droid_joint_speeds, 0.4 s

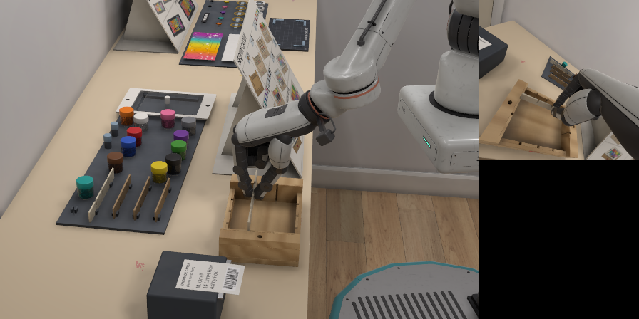R joints -42 26 110 -77 54 96, 586 281 83, 8 -10 -99, 91 -39 11, 0, tips 22 57 176, 25 75 178, 9 64 89, -15 61 79, -31 59 72. Torso joints 523. Base. Camera 801 1549 859, -13 -86 -49, -99 13 2

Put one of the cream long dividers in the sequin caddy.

[0.04, -0.05, 0.11, -0.09, -0.21, 0.20, 1.00, 0.000, 0.000, 0.000, 0.000, 0.000, 0.000, 0.000, 0.000, 0.000, 0.000, 0.000, 0.000, 0.000, 0.000, 0.000, 0.000, 0.000, 0.000, 0.000]
